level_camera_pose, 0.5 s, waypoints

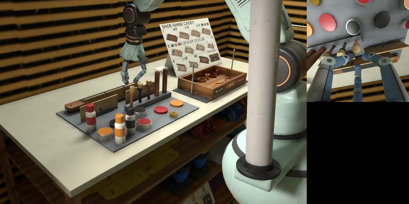R -86 385 1029, -12 99 9, -99 -12 -4, 26, tips 0 -22 146, 18 10 147, -18 11 147. Base. Camera 527, 1 43 91, 100 -2 0
R479596507488599509401488496026t500500500i500500500m500500500 B500500500

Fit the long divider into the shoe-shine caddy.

R470597515495600507405493530016t500502499i496498498m504497498
